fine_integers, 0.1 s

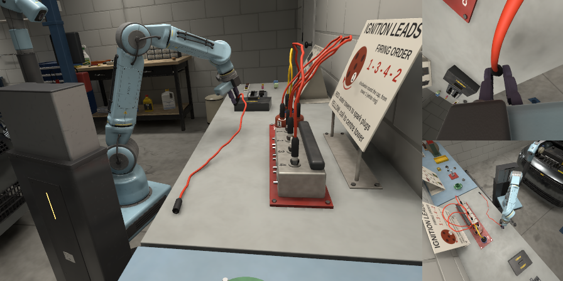R 450 -302 138, 25 -22 -94, -87 38 -32, 16. Base. Camera -602 -761 409, 81 46 -37, 46 -88 -9
45018,-30214,13762,-16292,25251,-5003,1606,0,0,0

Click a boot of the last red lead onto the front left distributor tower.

43960,-32535,14643,-18233,24880,-6105,27,-18,-7,1
